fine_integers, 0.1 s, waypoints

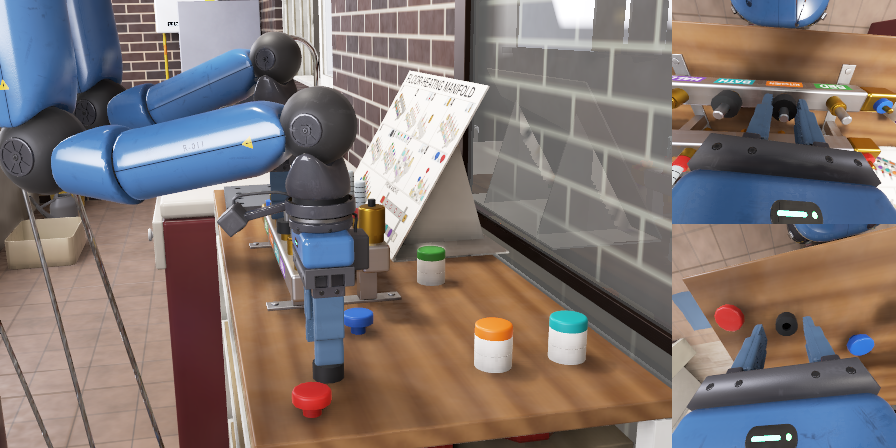R 366 -370 943, 0 0 -100, 1 100 0, 52. L 373 38 991, 0 0 -100, 13 99 0, 33. Base. Camera 245 -1114 1261, 17 95 -25, 98 -19 -2
36630,-37002,94286,-156,-31396,-9,5208,37284,3813,99107,-2068,-31323,-48,3277,0,0,0

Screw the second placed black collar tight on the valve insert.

36621,-37010,94226,-280,-31470,-8,5208,37320,3840,99155,-9459,-29939,-56,24,39,32,6
